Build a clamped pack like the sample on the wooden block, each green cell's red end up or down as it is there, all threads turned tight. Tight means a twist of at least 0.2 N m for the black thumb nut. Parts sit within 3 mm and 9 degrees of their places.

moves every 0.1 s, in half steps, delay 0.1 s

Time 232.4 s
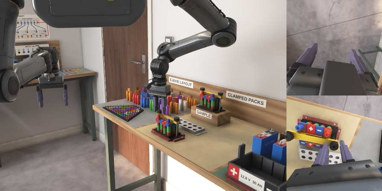C516 R517608558500600500412500548033e580514528 L401590528500600500598500519094e394545438

R500500500500394500500
R500500500500392500500
R500500500500392500500
R500500500500392500500
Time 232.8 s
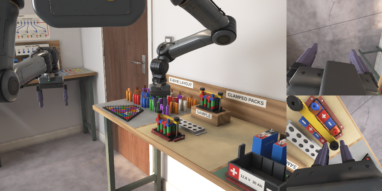C516 R517608558500600500405500469033e580512530 L401590528500600500598500519094e394545438

R500500500500392500500
R500500500500392500500
R500500500500392500500
R500500500500392500500e500486516
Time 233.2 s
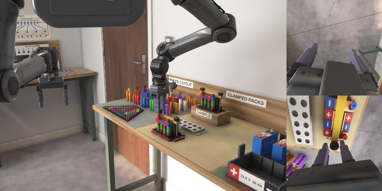C516 R517608558500600500459500409033e580510532 L401590528500600500598500519094e394545438

R502500500500392500500
R500500502500392500500
R500500500500392500500
R500500500500392500500
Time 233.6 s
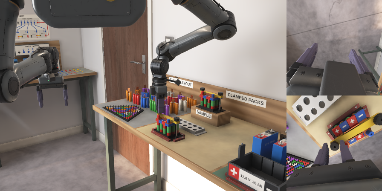C516 R517608558500600500540500408033e581507535 L401590528500600500598500519094e395545438

R500500498500392500500
R500500500500392500500
R500500500500392500500
R500500500500394500500
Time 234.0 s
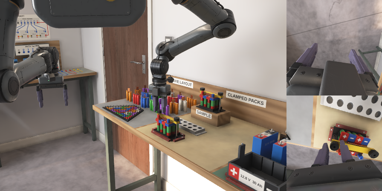C516 R517608558500600500595500468033e580506537 L401590528500600500598500519094e395545438

R500500500500394500500
R500500500500392500500e499486514
R500500500500392500500
R500500500500392500500
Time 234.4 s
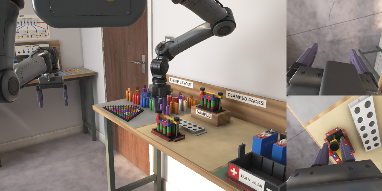C516 R517608558500600500588500548033e580503539 L401589528500600500598500519094e395545438

R500500498500392500500
R500498500500392500500
R500500502500392500500
R500500500500392500483
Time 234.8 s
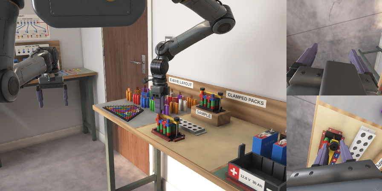C516 R517608558500600500524500597033e580501541 L401590528500600500598500519094e395545438

R500500500500392500500
R500500500500400500500
R500500500498438500500
R500500502500486500500
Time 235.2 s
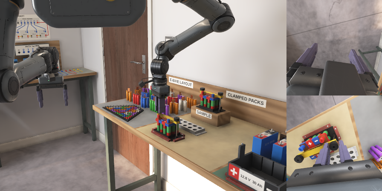C516 R517608558500600500450500587024e579500542 L401590528500600500598500519094e395545438

R500500502500544500500
R500500502500588500492
R500500502500606500500e500504496
R500500502500608500500
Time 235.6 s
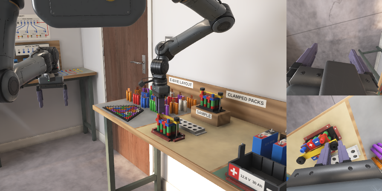C516 R517608558500600500489500599023e580501541 L401590527500600500598500519094e395545438

R500500502500608500500
R500500502500608500500
R500500502500608500500
R500500502500608500500
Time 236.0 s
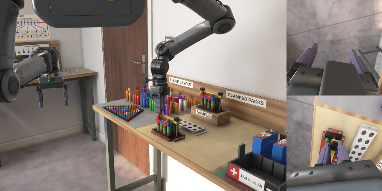C516 R517608558500600500566500575023e580503539 L401590527500600500598500519094e395545438

R500500502500608500500
R500500502500608500500
R500500502500610500500
R500500502500608500500
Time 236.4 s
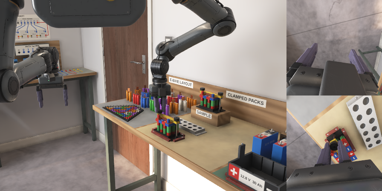C516 R517608558500600500600500501023e581505537 L401590527500600500598500519094e395545438

R500500502500608500500
R500500502500608500500e500506496
R500500502500608500500
R500500502500608500500
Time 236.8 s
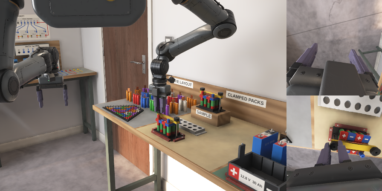C516 R517608558500600500568500427023e581507535 L401590527500600500598500519094e395545438

R500500502500608500500
R500500502500608500500
R500500502500608500500
R500500502500608500500
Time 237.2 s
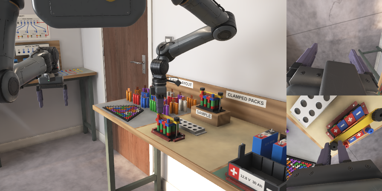C516 R517608558500600500492500400023e581510532 L401590527500600500598500519094e395545438

R500500502500610500500
R500500502500608500500e499506494
R500500502500608500500
R500500502500608500500
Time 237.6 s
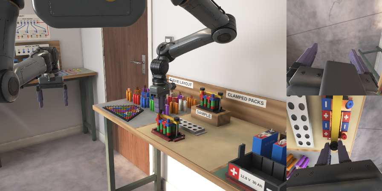C516 R517608558500600500421500439023e580511530 L401589527500600500598500519094e395545438

R500500500500608500500
R500500500500608500500
R500500500500608500500
R500500502500600500510
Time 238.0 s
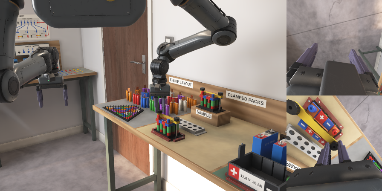C516 R517608558500600500402500518023e580514527 L401590527500600500598500519094e395545438

R500500502500562500500
R500500502500522500500
hold
hold
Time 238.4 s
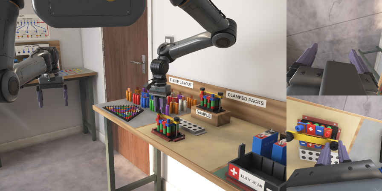C516 R517608559500600500416500554033e580515527 L401590528500600500598500519094e395545438

hold
hold
hold
R500500498500454500500
R500500498500408500500e505484515
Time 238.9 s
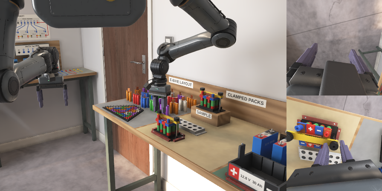C516 R517608558500600500409500541033e580515527 L401590528500600500598500519094e395545438

R500500502500394500500
R500500502500392500500
R498500498500392500500
R500498498500392500500
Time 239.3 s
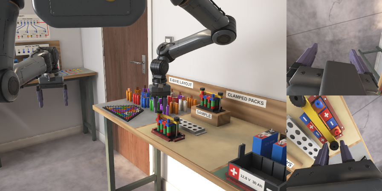C516 R517608558500600500408500460033e580512530 L401590528500600500598500519094e394545438

R502500500500392500500
R500500502500392500500
R500500500500392500500
R500500500500392500500
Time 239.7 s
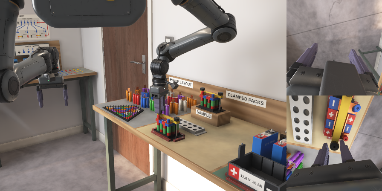C516 R517608558500600500467500405033e581510532 L401590528500600500598500519094e394545438

R500500498500392500500
R500498500500392500500
R500500500500392500500e498486516
R500500502500392500500
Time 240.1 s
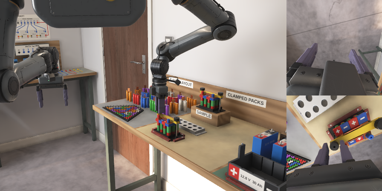C516 R517608558500600500548500412033e581507535 L401590528500600500598500519094e394545438

R500500502500392500500
R500500500500394500500
R500500498500392500500
R502498500500392500500
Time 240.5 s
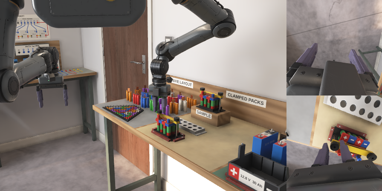C516 R517608558500600500597500477033e580505537 L401590528500600500598500519094e394545438

R502500500500392500500
R500500500500392500500
R498500500500392500500
R498500500500394500500
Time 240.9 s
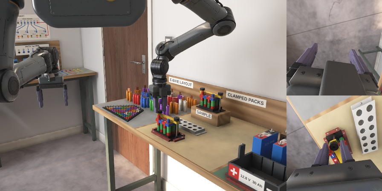C516 R517608558500600500583500556033e580504539 L401590528500600500598500519094e394545438

R500500500500394500500
R500500500500392500500
R500498500500392500500e499486514
R500498500500392500483
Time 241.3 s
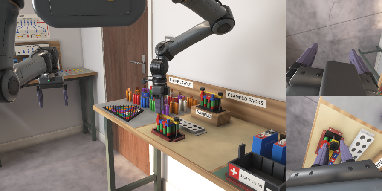C516 R517608558500600500515500599033e580502541 L401590527500600500598500519094e394545438

R502500500500392500500
R500500500498400500500
R500500500500438500500
R498500502500486500500
